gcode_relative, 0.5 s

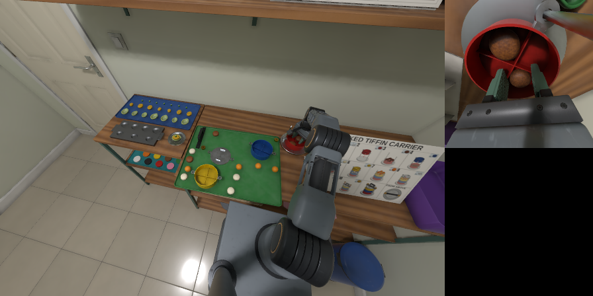R 663 -121 40, 1 -1 -100, 71 70 0, 44. Base. Head 14 55. Camera 9 184 744, 55 14 -82, 25 -97 0

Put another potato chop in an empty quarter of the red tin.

G91 G1 X-2.4 Y13.8 Z81.5 A0.0 B-0.1 C-2.0 S43.7
